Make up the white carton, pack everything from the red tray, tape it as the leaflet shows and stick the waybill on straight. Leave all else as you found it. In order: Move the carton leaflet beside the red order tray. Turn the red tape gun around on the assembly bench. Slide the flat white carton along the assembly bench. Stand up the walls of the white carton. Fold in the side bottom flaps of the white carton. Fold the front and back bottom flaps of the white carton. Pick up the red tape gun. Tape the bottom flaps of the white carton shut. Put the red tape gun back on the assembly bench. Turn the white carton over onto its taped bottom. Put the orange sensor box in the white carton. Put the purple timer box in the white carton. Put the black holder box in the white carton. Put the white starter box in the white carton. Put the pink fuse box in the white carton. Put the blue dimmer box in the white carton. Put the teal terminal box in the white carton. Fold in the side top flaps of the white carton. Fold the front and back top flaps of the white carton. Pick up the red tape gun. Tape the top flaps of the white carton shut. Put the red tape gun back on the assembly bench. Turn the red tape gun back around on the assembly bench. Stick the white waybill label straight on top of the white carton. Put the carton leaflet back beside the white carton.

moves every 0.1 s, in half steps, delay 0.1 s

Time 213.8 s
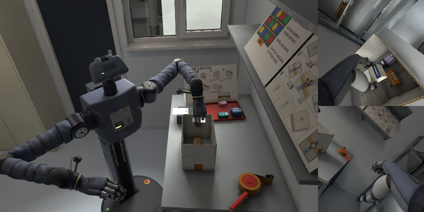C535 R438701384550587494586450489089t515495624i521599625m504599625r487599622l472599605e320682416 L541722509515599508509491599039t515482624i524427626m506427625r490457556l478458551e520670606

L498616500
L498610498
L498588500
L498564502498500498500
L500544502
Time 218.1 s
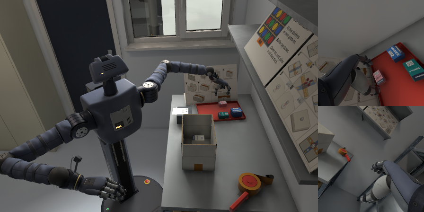C535 R438701384550587494586450489089t515495624i521599625m504599625r487599622l472599605e320682416 L603743620499600499401499484073t515497624i524410625m506409625r490460566l479461559e502679616

L508562503502498498500
hold
L500500498
hold
L500504500
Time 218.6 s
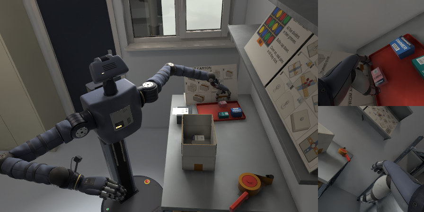C535 R438701384550587494586450489089t515495624i521599625m504599625r487599622l472599605e320682416 L604754622500600500402500482073t515497624i524410625m506409625r490460566l479461559e505681615

L502526498
L504548499
L502552498
L500544500
L500526500
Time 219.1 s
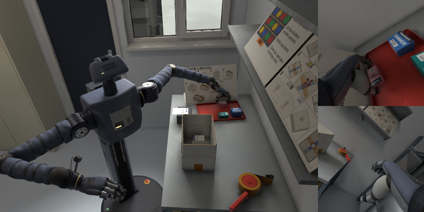C535 R439701384549587494586450489089t515495624i521599625m504599625r487599622l472599605e320682416 L605764621500600500402500483073t515497624i524410625m506409625r490460566l479461559e507685614

hold
hold
hold
Lt500494500i499505500m500505500
hold
Li500505500m500505500
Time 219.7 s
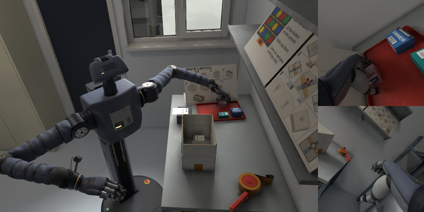C535 R438701384550587494586450489089t515495624i521599625m504599625r487599622l472599605e320682416 L605765621500600500402500483065t515493624i524413625m506413625r490460566l479461559e508685613

Lt500495500i500505500m500505500
Lt500495500i500505500m500505500
Lt500495500i500505500m500505500
Lt499500500i500501500m500501500
Lt500492500i500503500m500503499r500500499l500500499
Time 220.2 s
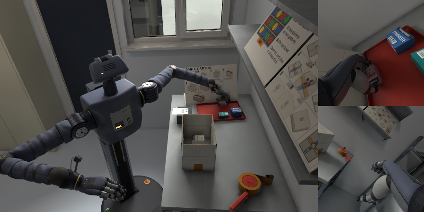C535 R438701384549587494586450489089t515495624i521599625m504599625r487599622l472599605e320682416 L605765621500600500402500483057t515490624i524418625m506418625r490460566l479461559e508685613

Lt501484499i499507500m500506499r500500497l501500497
Lt502478497i499510499m500509498
L500482500m500510498r500500497
L500452500t501479497i499512499m499511498r500500497l501500498
L495422491500504500500l501500498
L485398476500512500500r500500497l500500498
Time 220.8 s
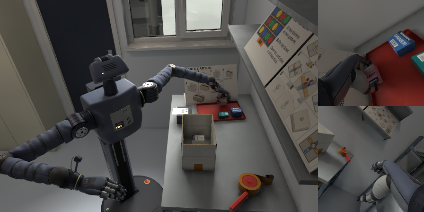C535 R439701384549587494586450489089t515495624i521599625m504599625r487599622l472599605e320682416 L605756621500600500401500484055t515488624i523418626m506418625r490460562l479461555e505682615

L472398450500526500500m500511498r500500497l500500498e449478522
L458420420500542500500
L449438399498552500500r500499497l500499498
L445446392498556502500
L445448392498556502500
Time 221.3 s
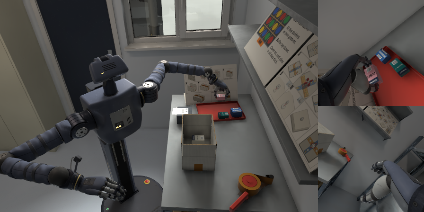C535 R438701384549587494586450489089t515495624i521599625m504599625r487599622l472599605e320681416 L592734597500600501403500525055t515488624i523418626m506418625r490459557l479460552e492677620

L445448392498556500500
L445446392498556500500r499499499l500499499
L443446392498556502500
L443448392498556502500e506512499
L445448392498556502500r500499499l500499499
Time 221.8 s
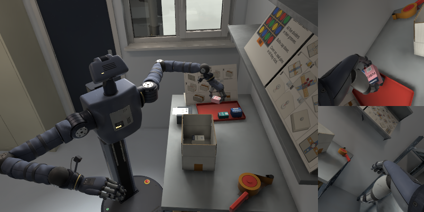C535 R438701384550587494586450489089t515495624i521599625m504599625r487599622l472599605e320681416 L579721572501600501424500565055t515488624i523418626m506418625r490458557l478459551e489677620

L446446390500556502500
L446448390500556502500
L444454388498554502500
L442466386498548502500
L440480383498540502500e557506479
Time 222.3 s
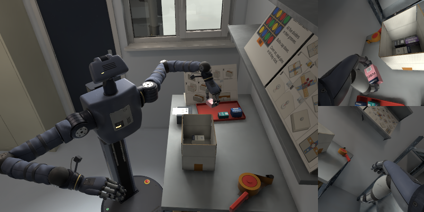C535 R438701384549587494586450489089t515495624i521599625m504599625r487599622l472599605e320681416 L562708540501600501467499594055t515488624i523418626m506418625r490458556l478458550e499677617

L440492383498534502500
L440496383498530502500
L440500383500528500500
L438502383500526500500
L438502383498526502500
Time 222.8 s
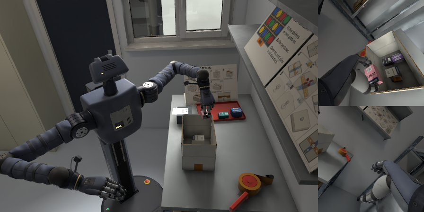C535 R438701384549587494586450489089t515495624i521599625m504599625r487599622l472599605e320682416 L548708512501600501490499600055t515488624i523418626m506418625r490458556l478458550e518676608

L440500383498526502500
L440502385500528500500
L453502411500522500500
L475500456498510500500
L495498491
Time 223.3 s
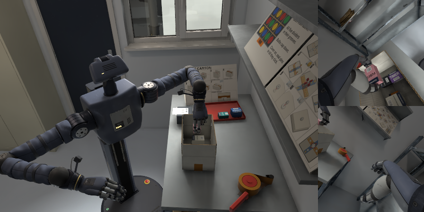C535 R439701384549587494586450489089t515495624i521599625m504599625r487599622l472599605e320682416 L535708488500600501510499600055t515488624i523418626m506418625r490458556l478458550e537677589

hold
hold
hold
hold
L500500498
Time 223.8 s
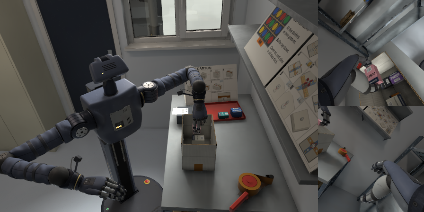C535 R439701384549587494586450489089t515495624i521599625m504599625r487599622l472599605e320682416 L535708488500600500510500600055t515488624i523418626m506418625r490458556l478458550e537677590

hold
hold
hold
hold
L498548498
L498596498502502500500
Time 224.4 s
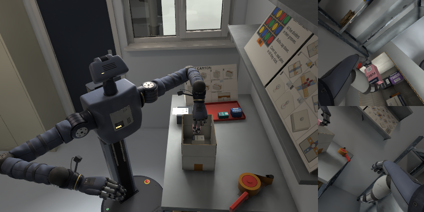C535 R438701384550587494586450489089t515495624i521599625m504599625r487599622l472599605e320682416 L535712488500600500510500600055t515488624i523418626m506418625r490458556l478458550e537677590

L498618502
L500614502
L500612500
L498606500
L498586500
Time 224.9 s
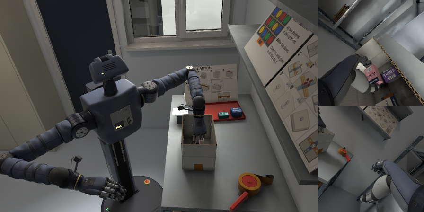C535 R438701384549587494586450489089t515495624i521599625m504599625r487599622l472599605e320682416 L535739488500600501511499599055t515488624i523418626m506418625r490458556l478458550e537679589

L500562502
L500542502
L500530502
L500514500
hold
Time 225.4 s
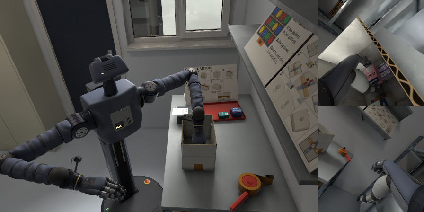C535 R438701384550587494586450489089t515495624i521599625m504599625r487599622l472599605e320682416 L535753488500600500511500599055t515488624i523418626m506418625r490458556l478458550e539681587

L500502500
hold
Lt500484498i500508499m500508499
Lt500495500i500503500m500503500
L500500500t500501500i500499500m500499500
L500498500t500502500i500498500m500498500
L500492500t500503500i500496500m500496500
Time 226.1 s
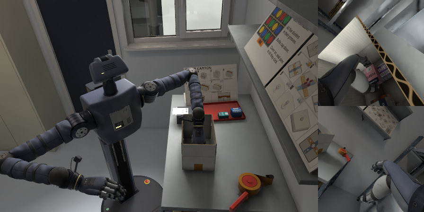C535 R438701384550587494586450489089t515495624i521599625m504599625r487599622l472599605e320682416 L535753488500600500511500599058t515490624i524417626m506417625r490458556l478458550e539681587

L501468504t500504500i500496500m500496500
L503438508t500511500i500489500m500489500r500500503l500502504
L506406519t500513500i500488500m500488500r500501504l500501503
L509384527t500510500r500502507l501502506e469484540
L507372523r500501504l501501503e476492531
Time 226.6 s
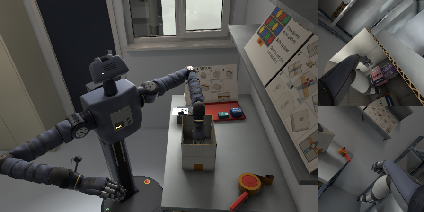C535 R438701384550587494586450489089t515495624i521599625m504599625r487599622l472599605e320682416 L536734492500600500511500599085t515504625i524403626m506404625r490459560l478460554e534677594

L506370515500498502500r500500504l500500502e490502513
L516380520502488500500r500500502l500500502
L532400534502474500500r500500502
L549440555502456498500r500500502
L563478573504444497500r500500502l501500502
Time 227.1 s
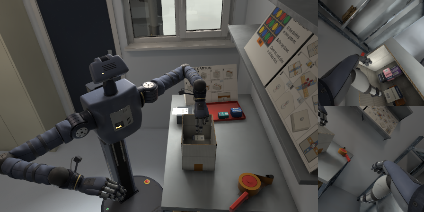C535 R439701384549587494586450489089t515495624i521599625m504599625r487599622l472599605e320682416 L541707498501600501497499600087t515505625i524403626m506402625r490459564l478460558e528676600

L570498582504438497500
L572500580504436497500r500501501e451496538
L573500578505436495500e458498529
L573500578505436495500
L573500578507438495500
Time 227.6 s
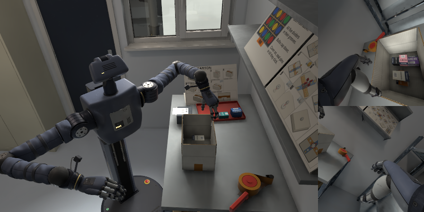C535 R438701384550587494586450489089t515495624i521599625m504599625r487599622l472599605e320682416 L560706519502600505443497582087t515505625i524403626m506402625r490460566l479460559e515675610

L574500580507438495500
L578506583505438495500
L580514587505440495500e491496505
L581528589504450497500
L585542592502462496500
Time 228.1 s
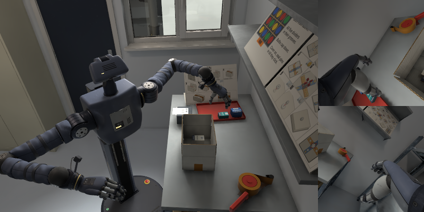C535 R438701384550587494586450489089t515495624i521599625m504599625r487599622l472599605e320682416 L583709544501599511407497536087t515505625i524403626m506402625r490460566l479460559e511672612

L585554592502470496500
L581556589502474496500
L582558587502476498500e515504492
L581560589502478498500e522510489
L581560589502478496500e526512485
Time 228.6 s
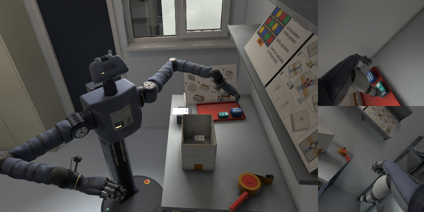C535 R438701384550587494586450489089t515495624i521599625m504599625r487599622l472599605e320682416 L604724568499599512401498511087t515505625i524403626m506402625r490460566l479460559e513672610

L582560587504478497500
L578566583504478497500
L569576571502482496500
L546590546502488498500
L522594519
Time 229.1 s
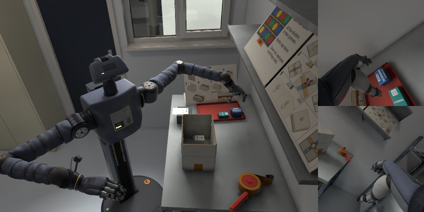C535 R439701384550587494586450489089t515495624i521599625m504599625r487599622l472599605e320682416 L622740587499599513400499494087t515505625i524403626m506402625r490460566l479460559e524675603

L506564503
L500524500500500498500
L498502500
hold
L500504498
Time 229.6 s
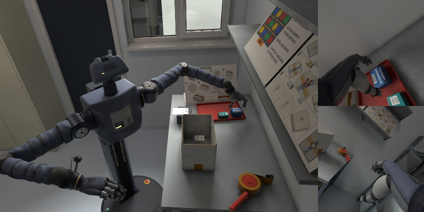C535 R438701384550587494586450489089t515495624i521599625m504599625r487599622l472599605e320682416 L623751589499599514400500493087t515505625i524403626m506402625r490460566l479460559e526676601

L502526498
L502548496
L501552496
L500544498
L500526500
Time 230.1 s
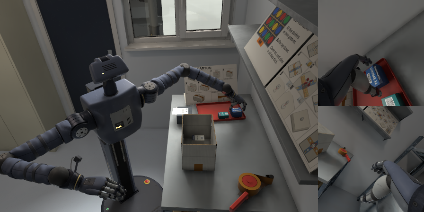C535 R439701384549587494586450489089t515495624i521599625m504599625r487599622l472599605e320682416 L623760588499599514400500493087t515505625i524403626m506402625r490460566l479460559e530677598

hold
hold
hold
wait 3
L498498502
hold
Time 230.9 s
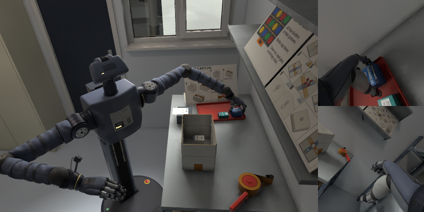C535 R439701384549587494586450489089t515495624i521599625m504599625r487599622l472599605e320682416 L623762588499599514400500493087t515505625i524403626m506402625r490460566l479460559e530677598

hold
hold
Lt500496500i500504500m500505500
hold
Lt500496500i500504500m500505500
L500500500t500496500i500504500m500505500
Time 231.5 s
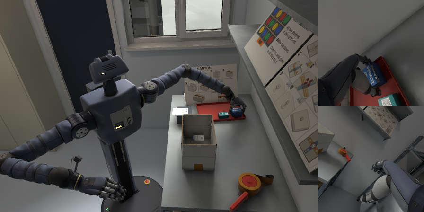C535 R438701384549587494586450489089t515495624i521599625m504599625r487599622l472599605e320682416 L623762588499599514400500493079t515501625i524407626m506407625r490460566l479460559e530677598

Lt500496500m500505500
Li500504500m500505500
Lt500497500i500504500m500505500
Lt500497500i500504500m500505500
Lt500497500i500504500m500501500
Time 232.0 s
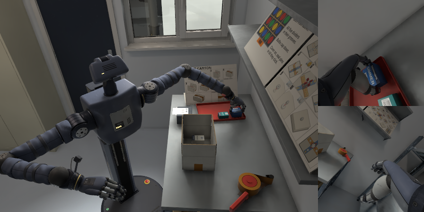C535 R439701384549587494586450489089t515495624i521599625m504599625r487599622l472599605e320682416 L623762588499599514400500493069t515496625i524412626m506413625r490460566l479460559e530677598

Lt500502500i500504500
Lt499500500i500499500m500501500
Lt500492500i500502500m500505499r500500498l500500499
Lt501482500i500506500m500508499r500500497l500500497
Lt501478499i499510500m500510499
L500484500t501480499r500500497
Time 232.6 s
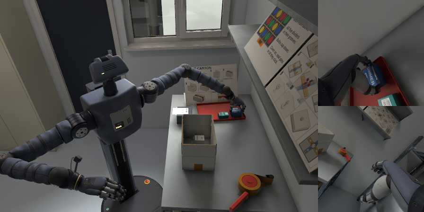C535 R438701384549587494586450489089t515495624i521599625m504599625r487599622l472599605e320682416 L623762588499599514400500493065t515494625i524414626m506414625r490460564l479460557e530677598

L500454500t501480498i499510499m500512498r500500497l501499498
L495422493500504500500l501499498
L488396484500512500500r500500497l501499498e461490533
L472396464500526500500l500500498e455492537
L451414439500544500500r500499497l500500498e453492536
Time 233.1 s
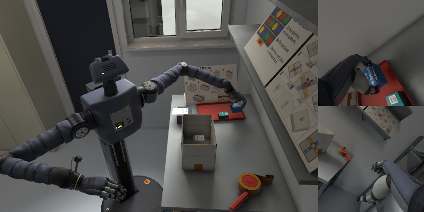C535 R439701384549587494586450489089t515495624i521599625m504599625r487599622l472599605e320681416 L620742585500599514400500502064t516495624i523415625m507415625r490460560l479459554e522675605

L440430422500556500500e451494534
L436436415500560500500r500499498l500499498
L435436413498560502500
L435438413498560502500
L435438413500562502500r500499499l500499499
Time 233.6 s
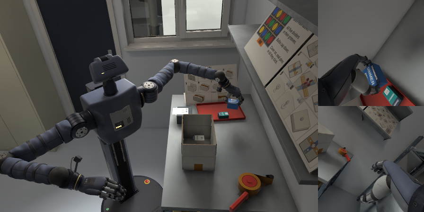C535 R438701384549587494586450489089t515495624i521599625m504599625r487599622l472599605e320681416 L606725565507599513412500547064t516495624i524415625m507415625r490459557l478459552e512673611

L435438413500562502500
L436438415498560502500e504512499
L436438415498560502500r499499499e515514492
L433444411500558502500e526512485
L430456404500554502500
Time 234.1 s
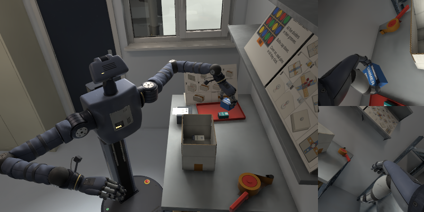C535 R438701384549587494586450489089t515495624i521599625m504599625r487599622l472599605e320682416 L589709543513599507450500587064t516495624i524415625m507415625r490458556l478458551e514676611

L428472400498546502500
L426488398498536502500
L424496397500530502500
L423500397500526502500
L424502399500526502500
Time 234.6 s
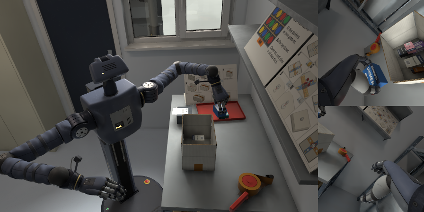C535 R438701384549587494586450489089t515495624i521599625m504599625r487599622l472599605e320682416 L569704516514599503484500599064t516495624i524415625m507415625r490458556l478458551e523676604

L424502399500526502500
L424500399500526500500
L424500399498526500500
L442500422498520500500
L471500462
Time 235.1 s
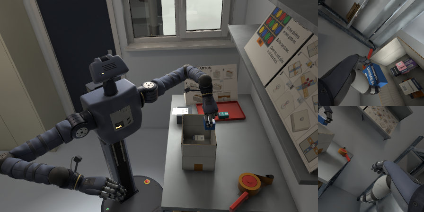C535 R439701384549587494586450489089t515495624i521599625m504599625r487599622l472599605e320682416 L548704488514599499509500600064t516494624i524415625m507415625r490458556l478458551e538677589

hold
L499500504500502502500
hold
hold
L501548496498502498500
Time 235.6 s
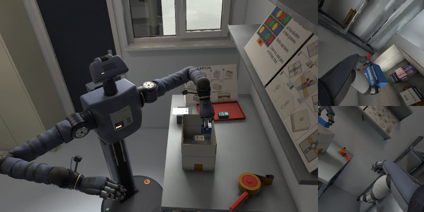C535 R439701385549587494586450489089t515495624i521599625m504599625r487599622l472599605e320682416 L547704487514599499511500599064t516495624i524415625m507415625r490458556l478458551e539677588

L499596494499504496500
L498616498501504496500
L500614500
L500612500
L500606500
